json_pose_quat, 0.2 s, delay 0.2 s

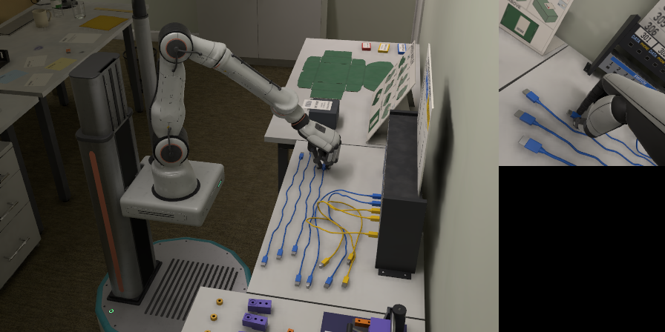R 557 189 22, 2 5 -100, 100 2 3, 0, tips 21 49 177, 23 78 178, 9 62 94, -14 58 84, -30 58 76. Base. Camera 745 -1514 1144, -22 81 -55, 97 24 -3
{"arm": {"position": [0.557, 0.189, 0.022], "rotation": [0.010, -0.700, -0.714, -0.028], "gripper": 0.000, "thumb": [0.021, 0.049, 0.177], "index": [0.023, 0.078, 0.178], "middle": [0.009, 0.062, 0.094], "ring": [-0.014, 0.058, 0.084], "little": [-0.030, 0.058, 0.076]}, "base": [0.000, 0.000, 0.000]}

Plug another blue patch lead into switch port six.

{"arm": {"position": [0.555, 0.187, 0.047], "rotation": [0.009, -0.713, -0.701, -0.032], "thumb": [0.023, 0.070, 0.169], "index": [0.026, 0.060, 0.170], "middle": [0.009, 0.063, 0.090], "ring": [-0.015, 0.059, 0.080], "little": [-0.030, 0.059, 0.073]}}
